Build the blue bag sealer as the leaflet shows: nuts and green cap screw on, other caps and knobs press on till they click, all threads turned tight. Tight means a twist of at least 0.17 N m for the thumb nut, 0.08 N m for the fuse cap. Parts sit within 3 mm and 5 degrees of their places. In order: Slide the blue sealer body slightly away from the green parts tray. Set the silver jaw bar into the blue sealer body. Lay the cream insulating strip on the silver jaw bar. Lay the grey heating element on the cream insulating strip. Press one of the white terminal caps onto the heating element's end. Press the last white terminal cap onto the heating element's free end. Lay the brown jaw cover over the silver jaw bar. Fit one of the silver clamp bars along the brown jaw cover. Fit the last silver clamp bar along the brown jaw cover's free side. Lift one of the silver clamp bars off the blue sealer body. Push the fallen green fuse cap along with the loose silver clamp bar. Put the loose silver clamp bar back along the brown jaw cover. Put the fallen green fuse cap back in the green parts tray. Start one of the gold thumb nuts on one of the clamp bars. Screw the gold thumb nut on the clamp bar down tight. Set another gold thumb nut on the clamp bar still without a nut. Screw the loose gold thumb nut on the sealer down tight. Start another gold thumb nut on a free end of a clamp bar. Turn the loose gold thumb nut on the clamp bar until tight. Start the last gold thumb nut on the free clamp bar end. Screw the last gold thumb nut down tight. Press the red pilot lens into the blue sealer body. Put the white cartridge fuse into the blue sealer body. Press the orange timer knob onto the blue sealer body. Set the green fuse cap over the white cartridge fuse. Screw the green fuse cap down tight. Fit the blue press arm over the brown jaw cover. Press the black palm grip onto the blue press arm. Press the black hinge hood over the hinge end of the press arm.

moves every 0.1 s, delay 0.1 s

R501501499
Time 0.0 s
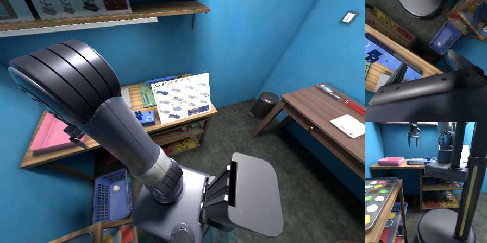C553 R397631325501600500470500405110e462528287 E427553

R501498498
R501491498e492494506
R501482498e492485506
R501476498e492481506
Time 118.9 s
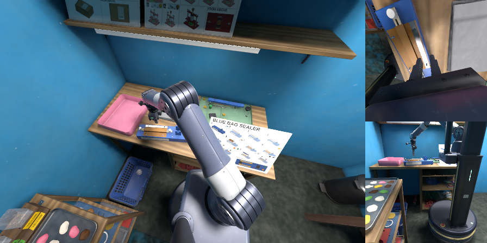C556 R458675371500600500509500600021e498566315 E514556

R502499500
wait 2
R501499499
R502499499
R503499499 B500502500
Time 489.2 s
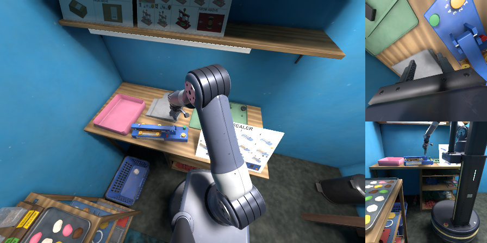C556 R500673382501597523445520419058e521553317 E514556

R564506527500517504500
R564506527501517504500
R565506525502516505500
R566506523502516505500
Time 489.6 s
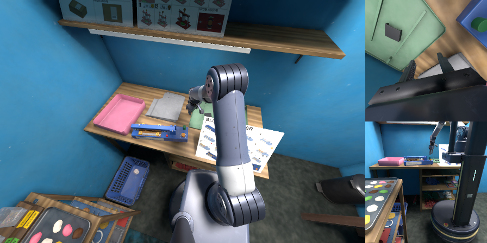C556 R527676394501597523425516436058e536557324 E514556

R567506521502517504500
R567506519502517504500
R568506516502517504500
R568505514503517504500
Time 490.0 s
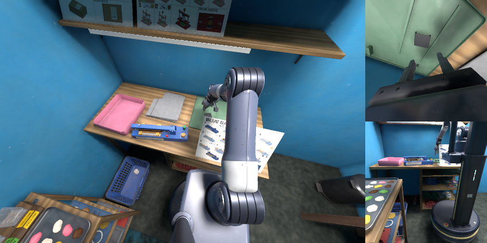C556 R556679403500597526410511457058e552564329 E514556

R568505513503517504500
R568506513503517504500
R568506512503517503500
R568506512504516503500
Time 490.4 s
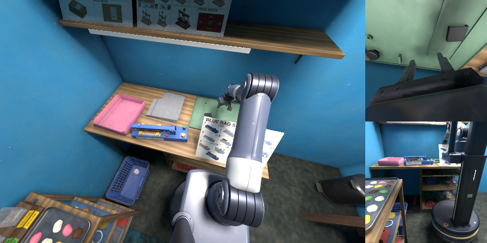C556 R585682409501596529402507482058e568572330 E514556

R567505512504516503500
R565505511504516503500
R556504510504514502500
R549504508503512501500
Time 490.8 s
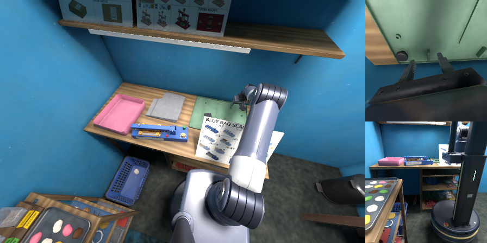C556 R613685414504594534400502506058e582585330 E514556

R540504507503510501500
R533505506503508501500
R521507503502506500500
R511508501
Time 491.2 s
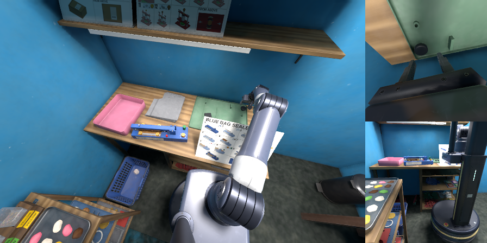C556 R630687417507593536402500520058e588595330 E514556

R504505500
hold
R500499500
hold
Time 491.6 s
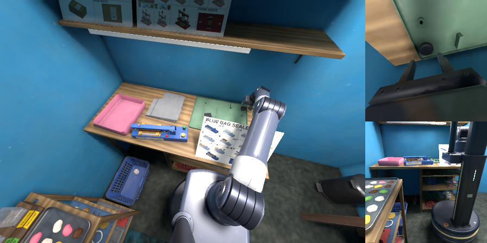C556 R631690418508593537402500521058e589598331 E514556

hold
hold
hold
R499499499
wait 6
R497508497498509501500
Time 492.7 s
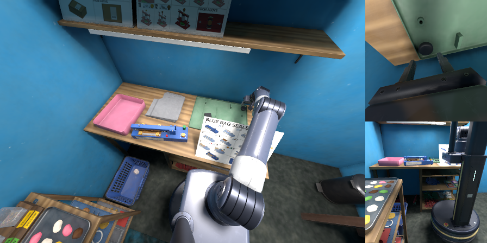C556 R631690418508593537402500521058e588597331 E514556

R496517495496516502500
R496521498496513501500
R499519501498507501500
R500515502
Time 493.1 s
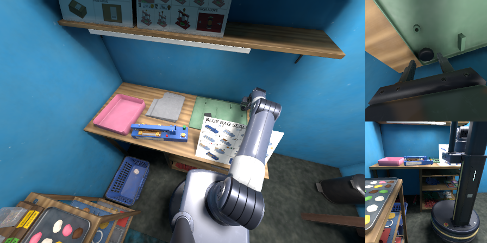C556 R630697417512595530407500537058e587605333 E514556

R501510501
hold
hold
R500499499
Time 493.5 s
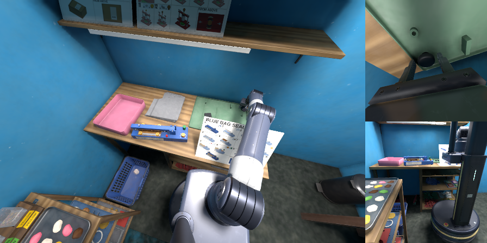C556 R630701418512595530408499538058e587608333 E514556

hold
R500499499500500500460
R500499499500500500460
R500499499500500499460
R500499499500500499460
